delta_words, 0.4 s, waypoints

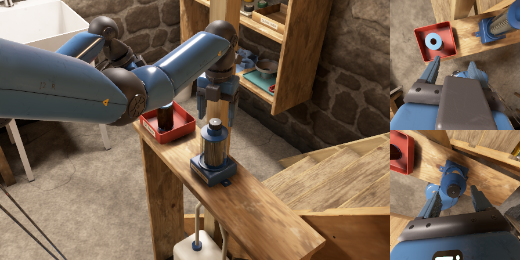R 58 577 774, 0 100 0, 92 0 -39, 72. L -139 592 900, 42 91 8, 19 0 -98, 70. Base. Camera 781, 0 63 78, 100 0 0

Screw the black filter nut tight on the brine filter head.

R right 39 up 18 near 71 tipaway 4 tipright 5 L right 0 tipaway 0 B500500500
